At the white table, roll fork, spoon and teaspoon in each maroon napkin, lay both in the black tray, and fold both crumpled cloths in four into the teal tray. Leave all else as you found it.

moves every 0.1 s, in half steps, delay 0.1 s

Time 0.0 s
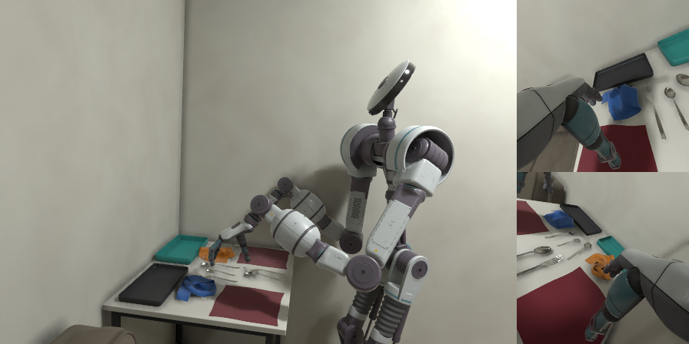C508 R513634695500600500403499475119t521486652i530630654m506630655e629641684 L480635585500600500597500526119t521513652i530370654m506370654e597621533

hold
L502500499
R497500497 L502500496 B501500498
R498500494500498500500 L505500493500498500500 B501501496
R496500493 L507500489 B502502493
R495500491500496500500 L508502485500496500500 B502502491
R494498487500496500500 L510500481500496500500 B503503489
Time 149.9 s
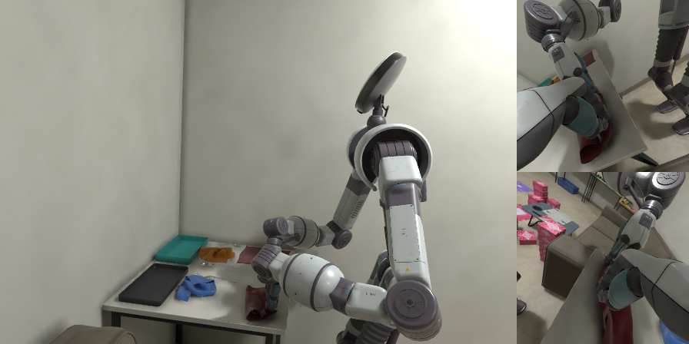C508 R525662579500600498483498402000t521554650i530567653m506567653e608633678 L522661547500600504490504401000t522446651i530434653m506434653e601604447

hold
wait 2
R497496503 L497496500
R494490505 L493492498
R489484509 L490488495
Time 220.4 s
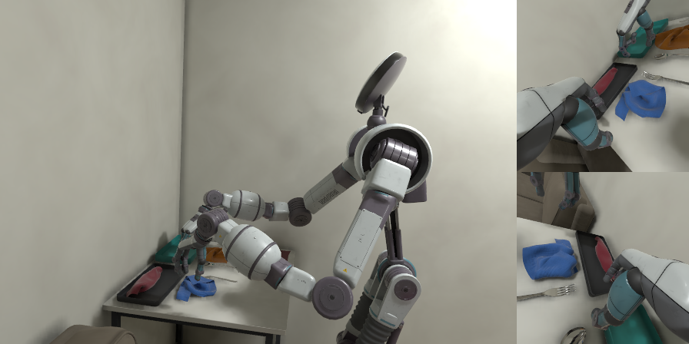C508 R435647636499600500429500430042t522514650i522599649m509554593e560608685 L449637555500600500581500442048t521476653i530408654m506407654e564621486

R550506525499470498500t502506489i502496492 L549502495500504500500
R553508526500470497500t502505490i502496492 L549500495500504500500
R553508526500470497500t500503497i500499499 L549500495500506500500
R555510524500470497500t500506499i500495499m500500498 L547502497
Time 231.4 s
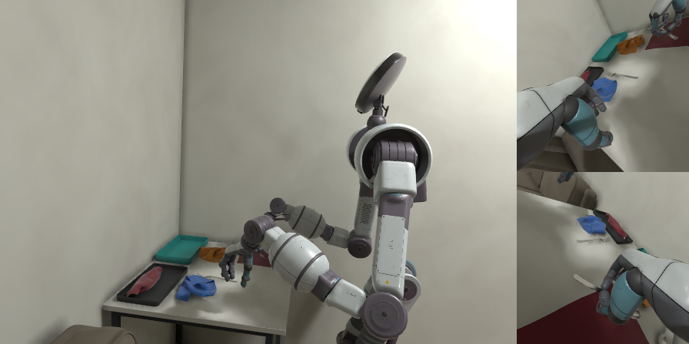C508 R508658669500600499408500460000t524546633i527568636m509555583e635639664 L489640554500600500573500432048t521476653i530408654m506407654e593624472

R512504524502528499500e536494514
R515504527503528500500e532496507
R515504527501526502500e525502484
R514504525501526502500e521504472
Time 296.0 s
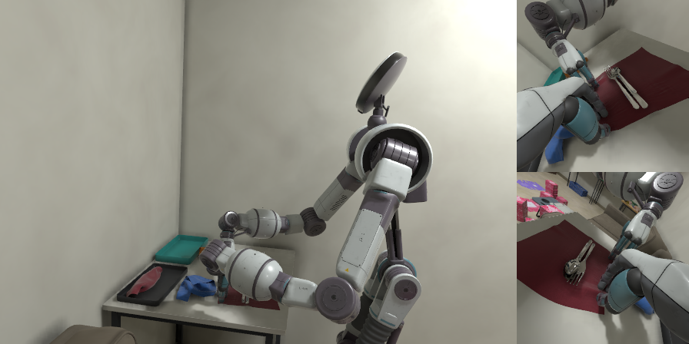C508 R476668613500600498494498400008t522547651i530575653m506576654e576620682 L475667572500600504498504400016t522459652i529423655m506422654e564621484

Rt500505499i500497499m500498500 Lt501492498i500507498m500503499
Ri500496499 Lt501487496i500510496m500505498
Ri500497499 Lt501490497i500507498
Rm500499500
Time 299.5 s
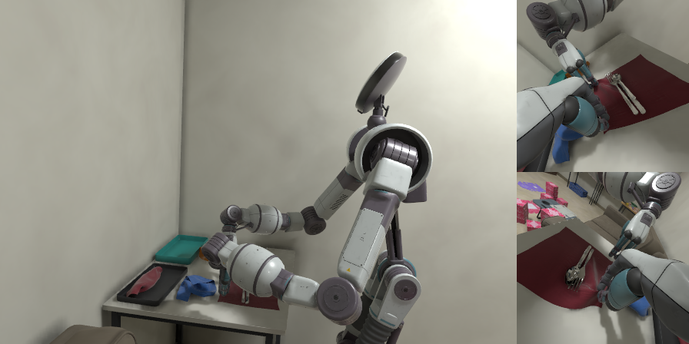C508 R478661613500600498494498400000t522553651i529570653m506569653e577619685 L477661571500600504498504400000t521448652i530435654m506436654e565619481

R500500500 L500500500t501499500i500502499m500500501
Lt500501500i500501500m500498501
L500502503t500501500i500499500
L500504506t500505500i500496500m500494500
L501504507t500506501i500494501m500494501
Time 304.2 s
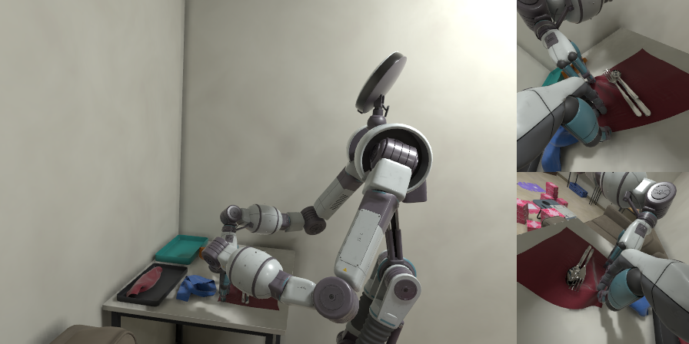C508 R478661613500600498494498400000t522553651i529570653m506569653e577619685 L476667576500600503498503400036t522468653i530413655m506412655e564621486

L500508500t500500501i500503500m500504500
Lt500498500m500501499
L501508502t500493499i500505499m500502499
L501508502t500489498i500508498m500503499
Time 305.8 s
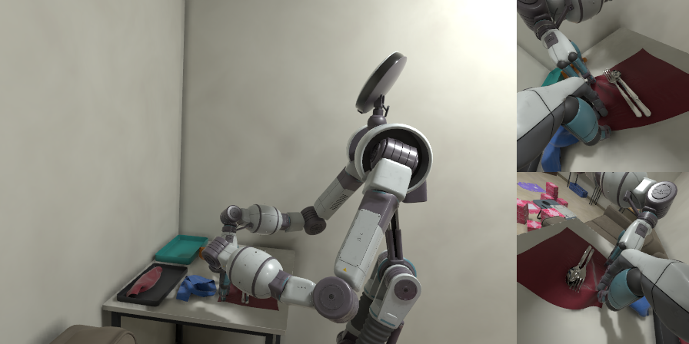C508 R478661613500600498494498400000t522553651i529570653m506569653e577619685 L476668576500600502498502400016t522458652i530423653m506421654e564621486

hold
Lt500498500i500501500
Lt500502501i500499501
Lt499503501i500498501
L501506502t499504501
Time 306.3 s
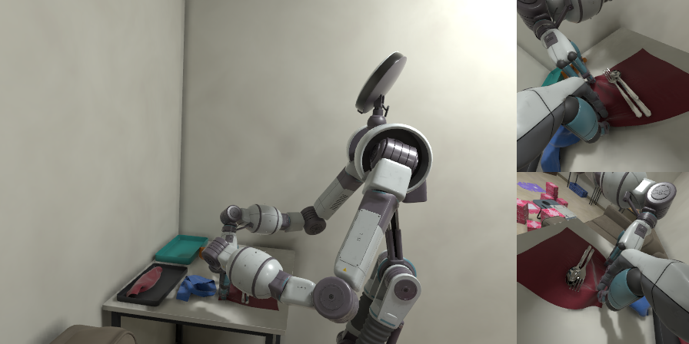C508 R478661613500600498494498400000t522553651i529570653m506569653e577619685 L476668577500600503498503400013t522455651i530424654m506421654e564621486

hold
Lt499504502i500498501
Lt499504502i500498501m500499501
hold
Lm500500501
Lm500501500
hold
hold
Lm500501500
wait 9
Lt499505501
Li500501500m500501500
hold
Lt499503501i500502500m500502500
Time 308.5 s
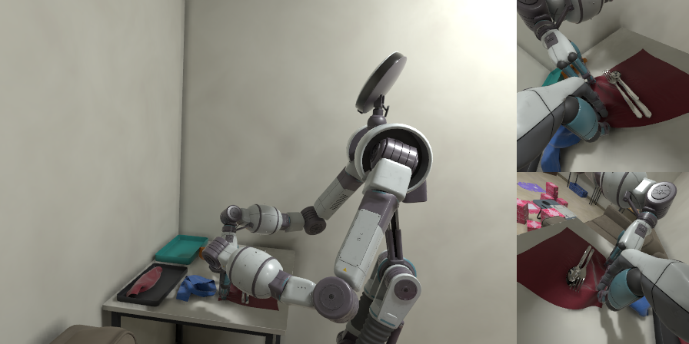C508 R478661613500600498494498400000t522553651i529570653m506569653e577619685 L476667577500600503498503400012t522456652i530424654m506424655e564621486

Lt500501500
Lt500496499i500504499m500502499
Lt500494499i500505499m500503499
Lt501491498i500507498m500503499
Lt501488496i500507497m500504498
Lt501489496i500507497m500504498
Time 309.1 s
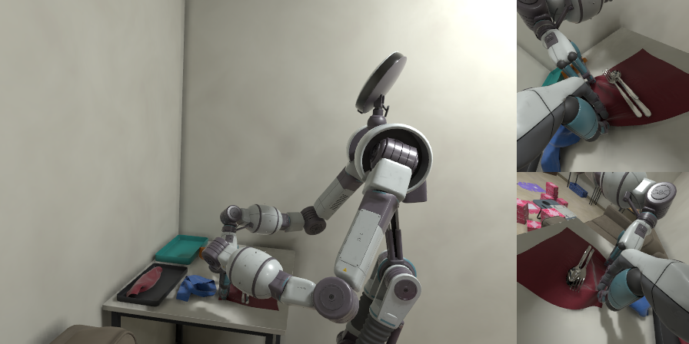C508 R478661613500600498494498400000t522553651i529570653m506569653e577619685 L476668577500600503498503400001t522449651i530430653m506427653e564621486

Lt501491497
Lm500502500
hold
hold
Li499507498m500501500
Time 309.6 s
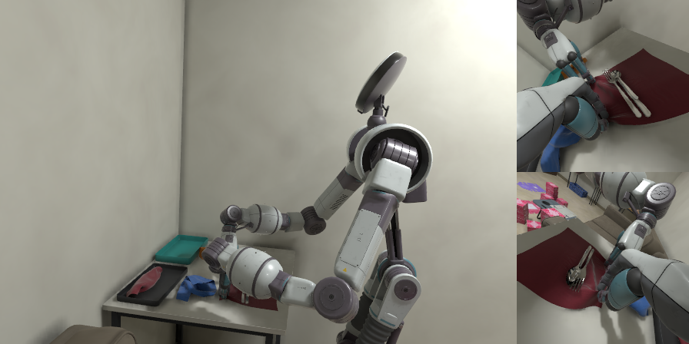C508 R478661613500600498494498400000t522553651i529570653m506569653e577619685 L476668577500600503498503400000t522449651i529429653m506431652e564621486

Lt501491497
hold
Li500508498
Lm500501500
hold
Lt501490497i500508497
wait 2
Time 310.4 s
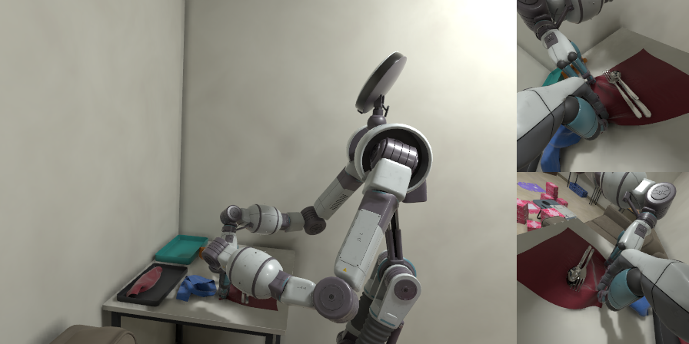C508 R478661613500600498494498400000t522553651i529570653m506569653e577619685 L476668577500600503498503400000t520448651i530430654m506433652e564621486

Li499509497m500501500
Lt503490497
hold
Lm500501500
Li500510497
Lm500501500
Lt503489496
Lm500501500
hold
hold
hold
Li499510497
hold
hold
Lt503488496i500510496m500501499
hold
Lm500501500
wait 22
R504492502 L503494497
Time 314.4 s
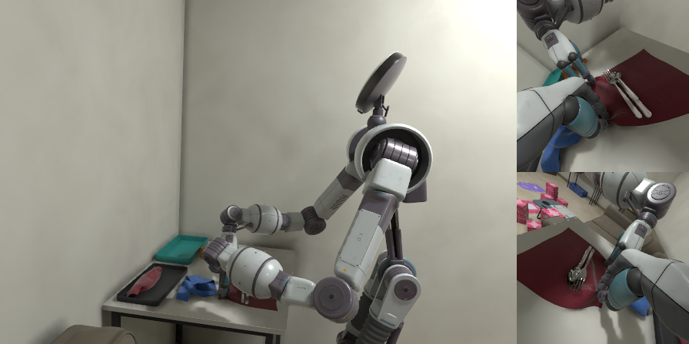C508 R478661613500600498494498400000t522553651i529570653m506569653e577619685 L476668577500600503498503400000t520448651i530430654m506434652e564621486

R510482502 L506480498
R515474503 L509464498
R521476503 L513460497t503488496
R515486503 L512476495
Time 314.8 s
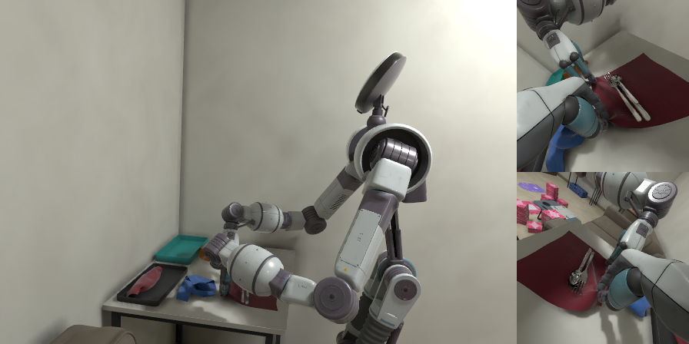C508 R481657614500600498494498400000t522553651i530570653m506569653e579619687 L478661576500600503498503400000t520447651i530430654m506434652e564620484

R507496502 L506492498
Li499511496m500501499
hold
hold
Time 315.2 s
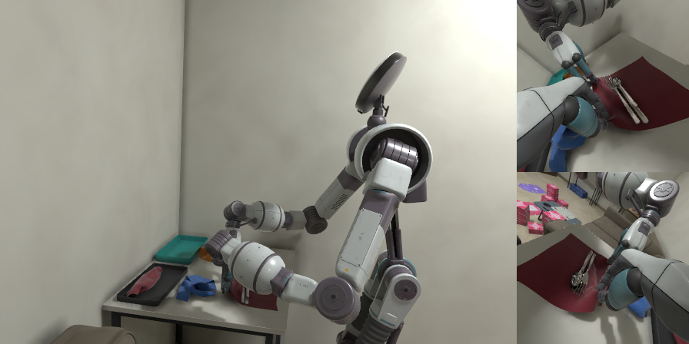C508 R482656614500600498494498400000t522553651i530570653m506569653e579619688 L478660576500600503498503400000t520447651i530430654m506435652e564620483

Lm500501500
hold
R499500498e504510486
R499500498e510526460
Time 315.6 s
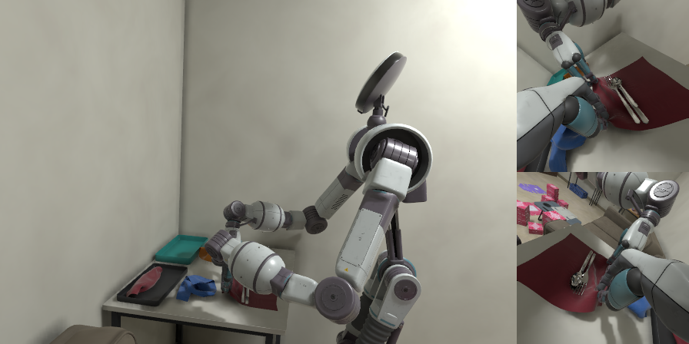C508 R482656614500600498494498400000t522553651i530570653m506569653e579619687 L479660576500600503498503400000t520447651i530430654m506435652e564620484

Re516536439
Re517536430
Re516534426
Re513532423 L500502500
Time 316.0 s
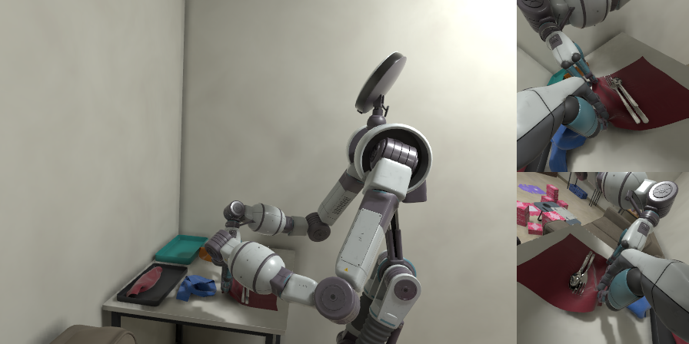C508 R482656614500600497494497400000t522553651i530570653m506569653e583627673 L478660576500600503498503400000t520447651i530430654m506435652e564620483

R500500500e510528423
Re508522423
Re506518421
R500500500e504516418
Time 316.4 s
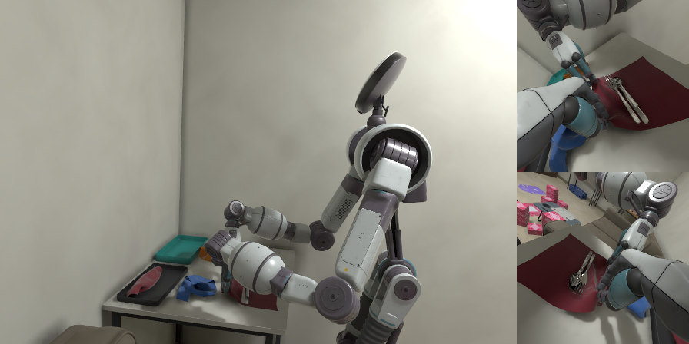C508 R482656614500600497495497400000t522553651i530570653m506569653e585632658 L478660576500600503498503400000t520447651i530430654m506435652e564620484

Re501510431
hold
hold
hold
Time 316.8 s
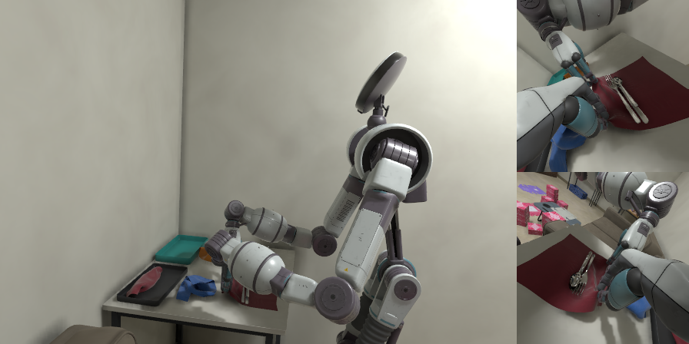C508 R482656614500600498495498400000t522553651i530570653m506569653e585633649 L478660576500600503498503400000t520447651i530430654m506435652e564620484

hold
hold
hold
hold
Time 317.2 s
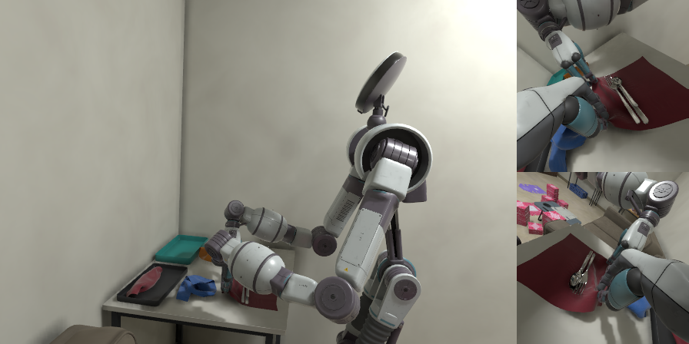C508 R482656614500600498495498400000t522553651i530570653m506569653e585633649 L478660576500600503498503400000t520447651i530430654m506435652e564620484

R514492501e510502518 L512486498
R528484502e521504540 L525474495
R538484504e527502553 L538468492
R539490503e528502558 L545476491
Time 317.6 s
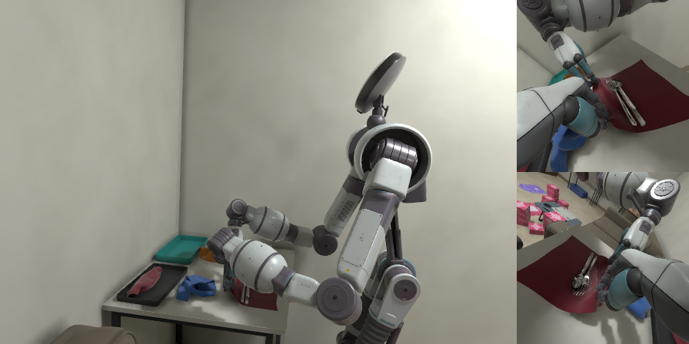C508 R486654614500600499494499400000t522553651i530570653m506569653e588633655 L483656575500600503498503400000t520447651i530430654m506435652e566620481

R540496500e531500558 L545486491
R540504500e532498559 L546498492
R538506502e531496558 L544502494
R538508502e531494555 L547508494
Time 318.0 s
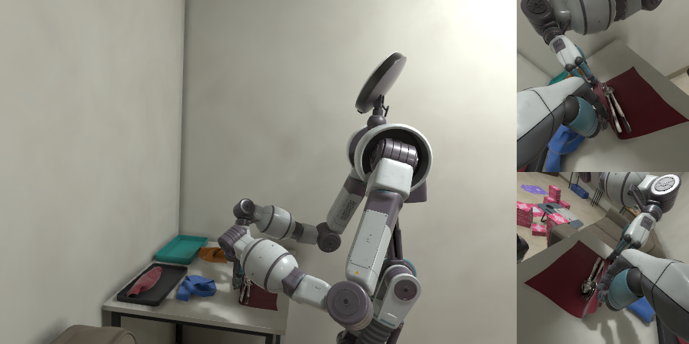C508 R495654615500600499494499400000t522553651i530570653m506569653e594633668 L492655574500600503498503400000t520447651i530430654m506435652e573620476

R538512502e534500537 L546514492
R535512501 L542514493
R531518500 L537524494
R526520499 L530526495
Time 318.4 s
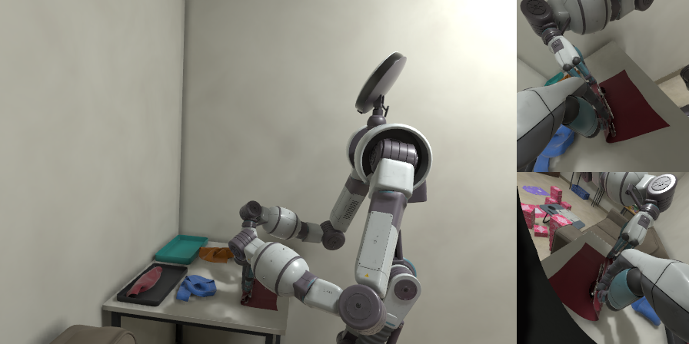C508 R502656615500600498494498400000t522553651i530570653m506569653e601633673 L501658572500600503498503400000t520447651i530430654m506435652e580620472

R521520500 L523526496
R516516500 L517522499
Le511506504
hold
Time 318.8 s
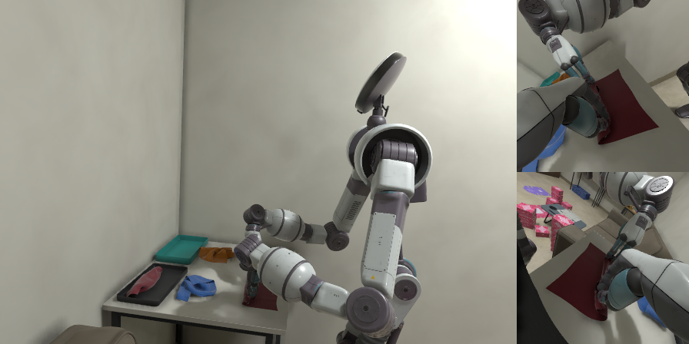C508 R505660615500600498494498400000t522553651i530570653m506569653e605634673 L505662572500600503498503400000t520447651i530430654m506435652e584621471

R498500501
hold
hold
hold
R503504500 L502504499
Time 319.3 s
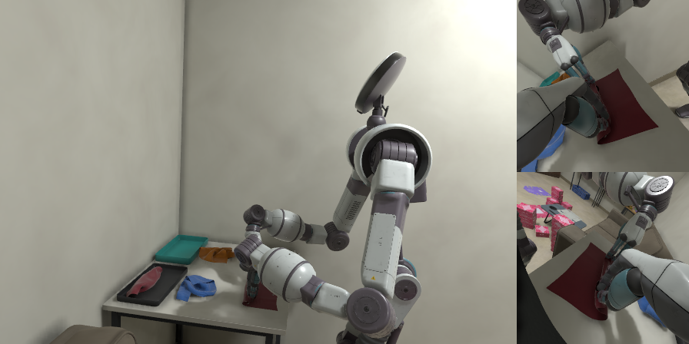C508 R505660615500600498494498400000t522553651i530570653m506569653e605634673 L505662572500600503498503400000t520447651i530430654m506435652e584621472

R506508500 L502506499
R507510499 L504508499
R507510499 L504506499
R507510499 L503506497
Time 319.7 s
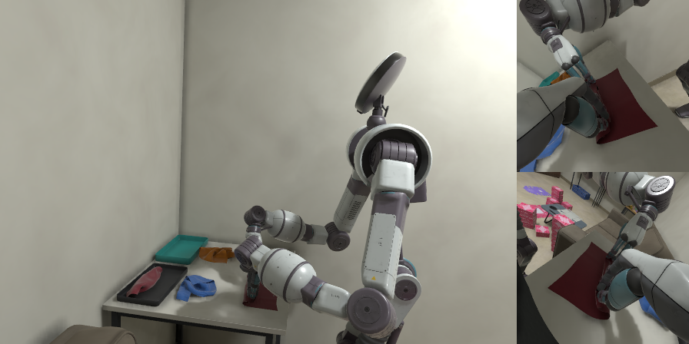C508 R506661615500600498494498400000t522553651i530570653m506569653e606634673 L505664572500600503498503400000t520447651i530430654m506435652e585621471

R507510502t501508498i500493498 L502506499
R504508502t501506498i500494498m500499500 L502504499t502493497i499509497m500499500
Rt501504499i500495499m500500501 Lt502501500i499503499m500496501
Rt500501499i500497499m500501500 Lt501510502i500498500m500492502
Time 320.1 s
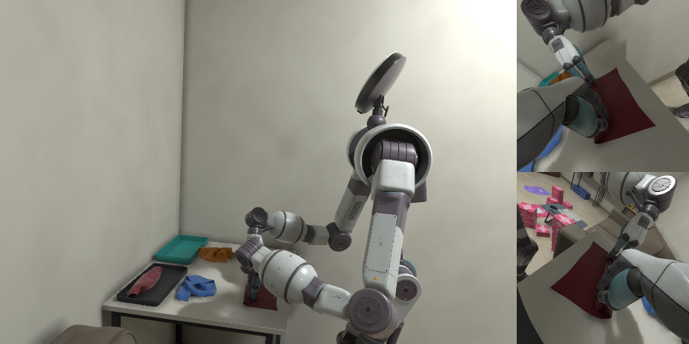C508 R507663615500600498494498400000t522553651i530571654m506569653e608635674 L506665572500600503498503400000t520447651i530430654m506434652e586621471

Rt500494501i500500501m500503501 Lt501511502i500496501
R500500500t499490502i500502501m500504501
Rt499490502i500503501
Rt499488502i500505500m500505501 Lt500504500i500497500m500497500
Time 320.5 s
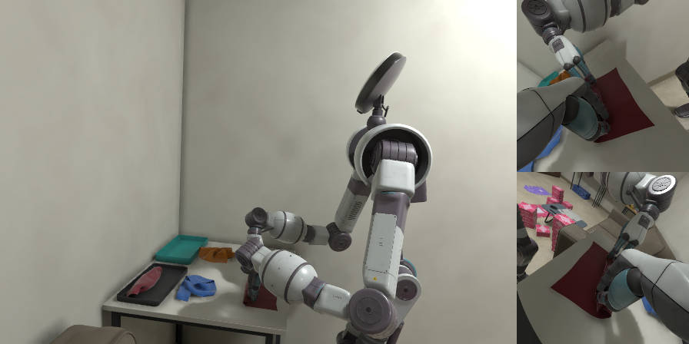C508 R507663615500600498494498400003t522548652i530571655m506572654e608635674 L506665571500600503498503400010t521457653i530427655m506427654e586621471

Rt500490502 Li500497500
Rt500491501 Lt500502500
Rt500498500 Lt500501500
Rt500499499i500503500m500504500 Lt500503500i500497500m500497500
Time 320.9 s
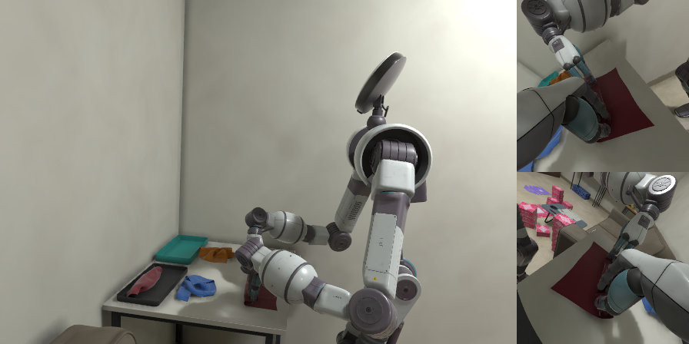C508 R507663615500600498494498400019t521536654i530576654m506576655e608635674 L506665572500600503498503400015t521460653i530424655m506424654e586621471

Rt500501500m500505500
hold
Rt500499500i500502500
Rt500498500i500503500 Lt500503500i500497500m500497500
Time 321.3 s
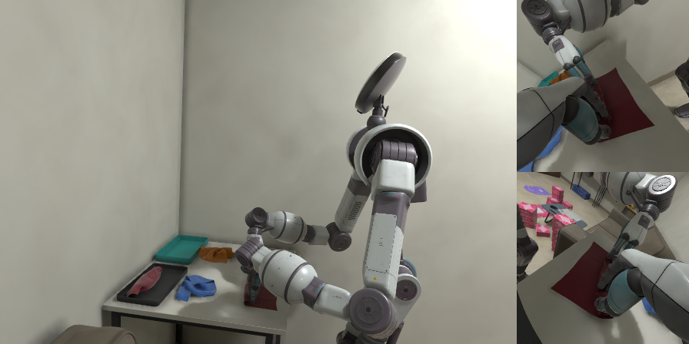C508 R507663615500600498494498400022t521537654i530578654m506580655e608635674 L506664572500600503498503400021t521463653i530422655m506422654e586621471

Rm500501500
hold
hold
hold
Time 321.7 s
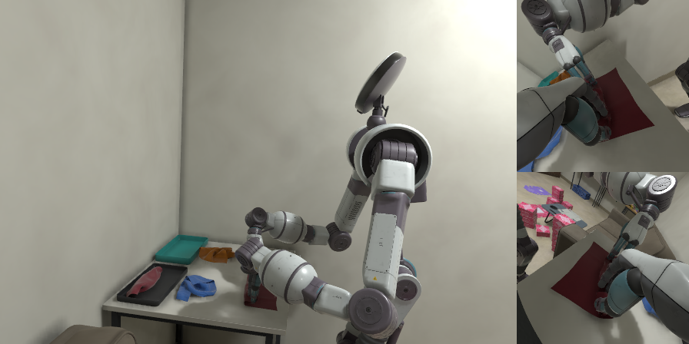C508 R507663615500600498494498400025t521535653i530581654m506581654e608635674 L506664572500600503498503400026t521465653i530419655m506419654e586621471

R500490500t500499500i500501500m500501500 L500492500t501501500i500498500m500498500
R502482499 L500484500
R503474500t500495500i500504500m500504500 L502476499t500504500i500496500m500496500
R507476499t500498500i500501500m500501500 L506476500t500502500i500499500m500499500
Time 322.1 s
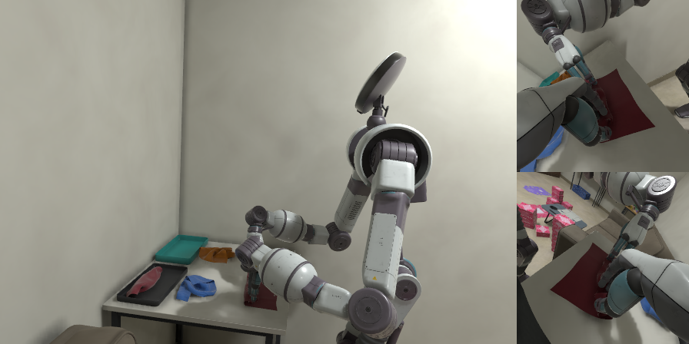C508 R508660615500600498495498400028t521534653i530582654m506582654e607634674 L506662571500600503498503400030t521466653i530417655m506417654e585621471

R512478498500502500500t500496500i500504500m500504500 L508478501500502500500t500504500i500496500m500496500
R520484493500506500500t500499500i500501500m500501500 L513482500500504500500t500501500i500499500m500499500
R534490487500508500500t500496500i500504500m500504500e535508489 L526486499502506499500t500504500i500496500m500496500
R544494484500508500500t501499500i500501500m500501500 L538488502502508499500t500502500i500499500m500499500
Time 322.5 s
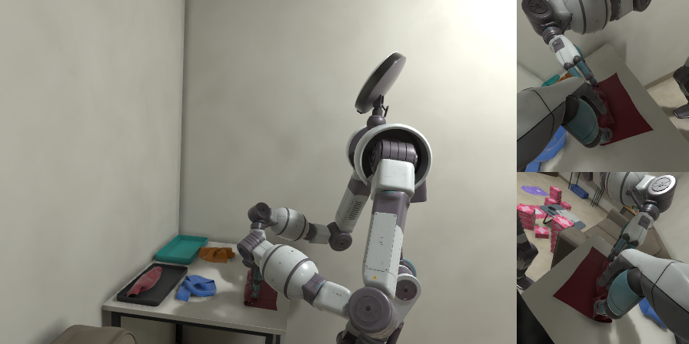C508 R512656614500600498491498400034t521531653i530585654m506585655e611635674 L509658571500600503495503400035t521469653i530414655m506414654e585620469

R547496481500506500500t501496500i500504500m500504500 L544492502500508500500t500504500i500497500m500497500
R544500484500506500500 L541496502500508500500
R540510485500506500500i500502500 L537506503502506499500
R535520486t500499500 L534514503502504499500e526504496
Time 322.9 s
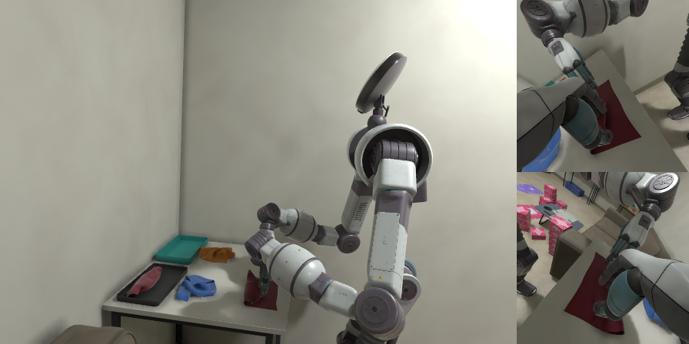C508 R522657610500600499486498401041t522527653i530589655m506589655e620636673 L518658572500600504490504401042t521473653i530411655m506411654e589619466

R531526487500502500500 L530522501500504500500
R528528489500504500500 L525524502
R522526492e532504488 L520522502500502500500
R515522493 L515518503
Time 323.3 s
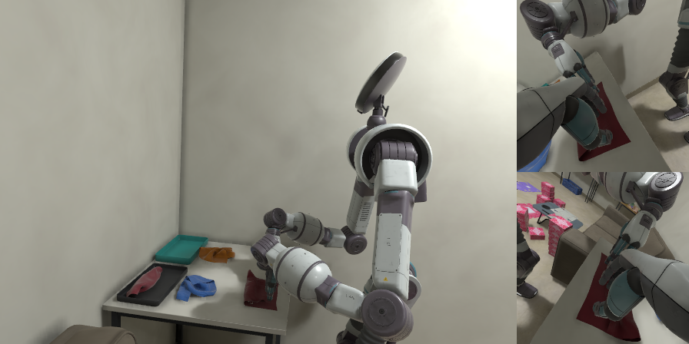C508 R527662608499600498484498401041t522527653i530589655m506588654e628637672 L523662572500600504488504401041t521473653i530411655m506413654e594619465

R506514495500500500500 L507510502m500498500
Rm500502500 L503504503500502500500m500497500
Rm500503500 Lm500496500
R500500497
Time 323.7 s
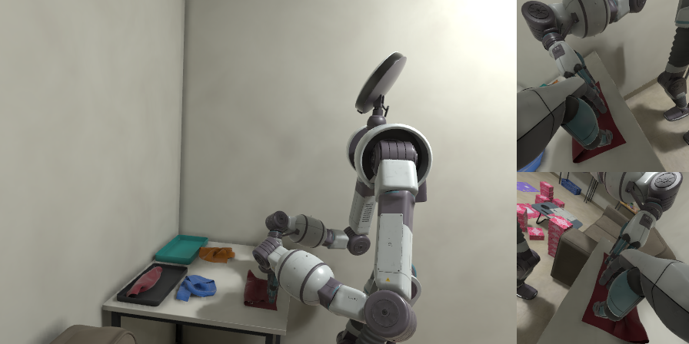C508 R528664608499600498484498401040t522527653i530589655m506587654e630637671 L524663572500600504487504401041t521473653i530411655m506414654e595619465

R500502497m500504500 L500500503m500495501
R500508497 L501508502m500495501
R500518497 L501516502m500494501
R499526496m500504501 L503524503
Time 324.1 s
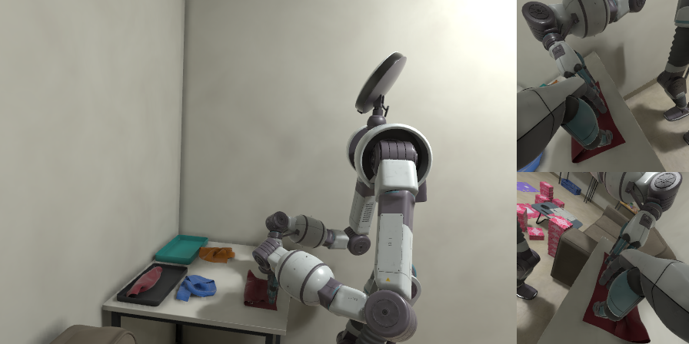C508 R528665608499600498484498401041t522527653i530589655m506588654e631637671 L524665572500600504488504401042t521473653i530411655m506412654e595619465

R497526497m500504501 L501524504
R499518498 L501516504m500495501
Rm500504500
R499508496m500504500 Lm500495500
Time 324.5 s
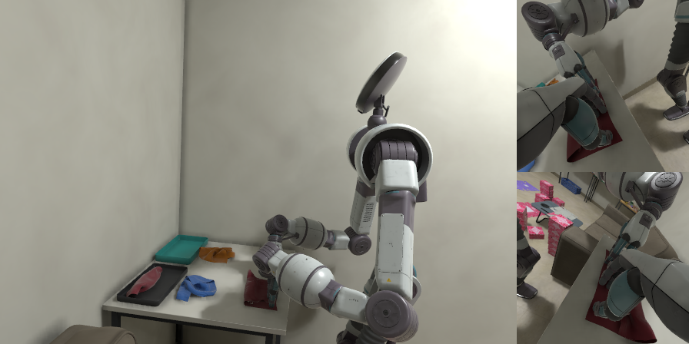C508 R528668608499600498484498401040t521528653i530589655m506589655e631637671 L524668572500600503488503401042t521473653i530411655m506411655e596620466

Rt500499500 Lm500495500
Lt501500501
Rm500505500
Rt500501500i500499500m500501500 Lt501500501i500501500m500498500
Rt500502500m500499500 L500508506t501499500i500503500m500501500
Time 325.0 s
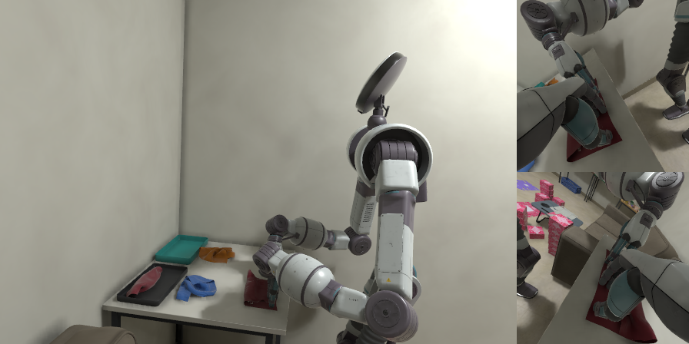C508 R528668608499600498483498401041t521527653i530589655m506588654e631637671 L524667572500600503488503401041t521473653i530411655m506411655e596620466

Rt501506500i500496500m500498500 Lt501495499i500505499m500502499
R496508495t501512498i500493498m500497499 Lt501489498i500508498m500504499
Rt502519496i500489497m500495498 Lt502484497i500509498m500504499
R497508497t501516497i500491498m500496499 L498508504
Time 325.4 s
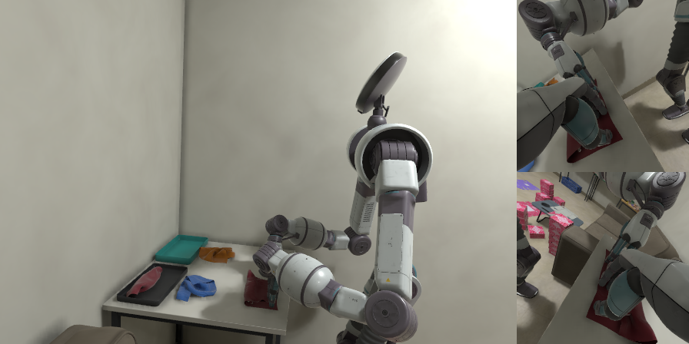C508 R528669607500600499484499401021t522540651i530580652m506583653e631637671 L524668572500600503487503401025t522464651i530421653m506417653e595620466

Rm500497499 Lt501488498i500506499m500503499
Ri500497500m500497500 Lm500503500
R499504498t500499501i500499501m500498501 Lt500497500
Rt500496501i500501501m500499501 Lt500502501i500500501
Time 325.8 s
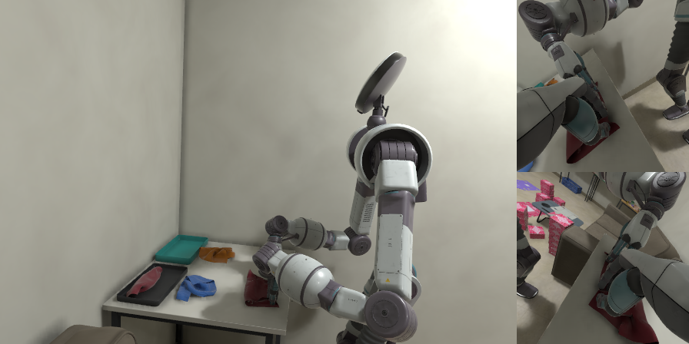C508 R528669607499600498484498401012t522545650i530576652m506579653e631637671 L524668573500600503487503401014t522456650i530425652m506420653e595620466

Rt500495502 L500504500i500499501
Rm500500501 Lt499505501i500498501
Ri500502501 L498504501t499508502i500495501m500499501
R498506501i500501501m500499501 L498506501t499505502i500498501
Lt500501501i500501500
Rt499496501 Lt500499501m500501500
